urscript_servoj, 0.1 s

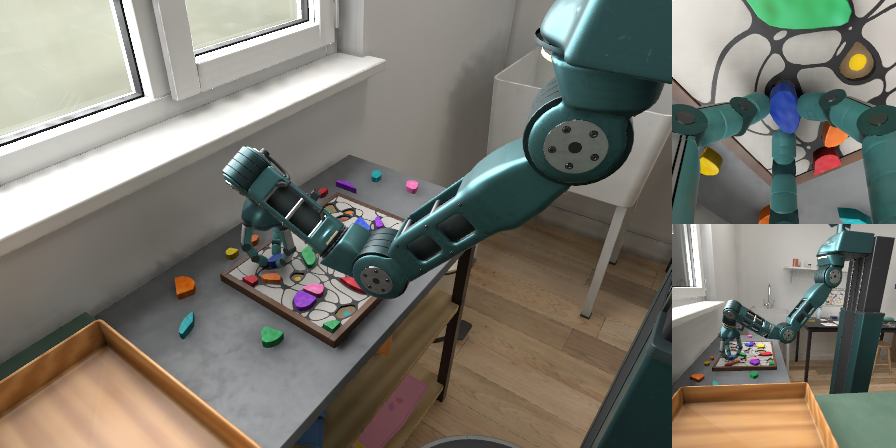R joints -13 32 90 -41 -107 -121, 549 41 820, -1 0 -100, -45 89 0, 22, tips 0 -20 153, 17 10 152, -17 10 153. Torso joints 574. Base. Camera -17 576 1447, 49 -65 -58, -80 -60 -1
servoj([-0.2347, 0.5646, 1.5795, -0.7146, -1.8713, -2.1190])
rq_move(216)
set_thumb([0.000, -0.020, 0.153])
set_index([0.017, 0.010, 0.152])
set_middle([-0.017, 0.010, 0.153])
set_torso([0.574])
set_base([0.000, 0.000, 0.0000])

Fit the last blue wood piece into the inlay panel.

servoj([-0.2346, 0.5606, 1.5743, -0.7127, -1.8643, -2.1120])
rq_move(242)
set_thumb([0.000, -0.017, 0.152])
set_index([0.012, 0.006, 0.150])
set_middle([-0.014, 0.010, 0.152])
set_base([0.000, 0.000, -0.0002])
